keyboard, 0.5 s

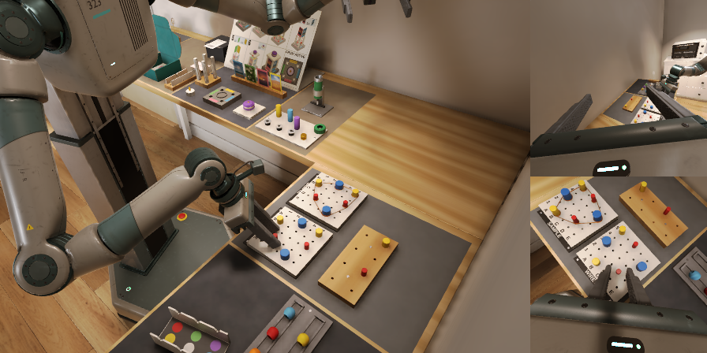R -26 687 544, 48 88 2, 3 0 -100, 36. L 258 315 923, -5 19 -98, -100 4 5, 128. Camera 719, -5 67 74, 100 7 0

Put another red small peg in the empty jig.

R> a1 r37 w1
